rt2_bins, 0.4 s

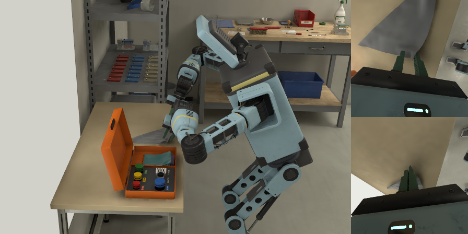R 441 -147 32, 34 35 -87, -93 -1 -36, 2. L 444 68 36, 35 -33 -88, -93 0 -37, 26. Base. Camera 379 2057 1052, 1 -91 -41, -100 -3 3

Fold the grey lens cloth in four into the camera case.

0 128 128 128 128 128 128 250 126 136 145 133 154 131 195 128 128 128
